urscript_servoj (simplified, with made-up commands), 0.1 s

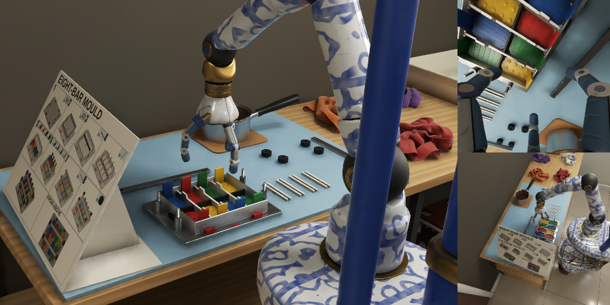R joints -7 21 -1 110 0 50 6, 482 42 96, 1 0 -100, 100 -1 1, 116, tips 0 -66 146, 58 33 147, -57 33 146. Torso joints 446. Base. Camera -595 789 701, 74 -53 -41, -57 -82 4
servoj([-0.1141, 0.3584, -0.0161, 1.9131, 0.0031, 0.8645, 0.1031])
rq_move(46)
set_thumb([0.000, -0.066, 0.146])
set_index([0.058, 0.033, 0.147])
set_middle([-0.057, 0.033, 0.146])
set_torso([0.446])
set_base([0.000, 0.000, 0.0000])

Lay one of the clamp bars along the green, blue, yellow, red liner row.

servoj([-0.1257, 0.3711, -0.0130, 1.8753, 0.0019, 0.8899, 0.1179])
rq_move(77)
set_thumb([0.000, -0.061, 0.147])
set_index([0.048, 0.027, 0.147])
set_middle([-0.046, 0.027, 0.146])
